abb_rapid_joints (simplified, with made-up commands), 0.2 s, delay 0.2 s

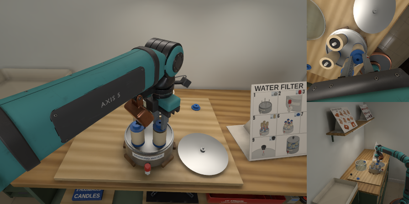R joints 50 -2 94 0 89 -168, 429 -437 196, 0 0 -100, -88 -47 0, 27. Camera 65 -326 573, 77 -19 -61, -23 -97 1
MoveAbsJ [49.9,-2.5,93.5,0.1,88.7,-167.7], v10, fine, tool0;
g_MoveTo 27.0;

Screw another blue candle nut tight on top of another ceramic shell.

MoveAbsJ [49.9,-2.5,94.0,0.1,88.2,-161.2], v10, fine, tool0;
g_MoveTo 19.2;
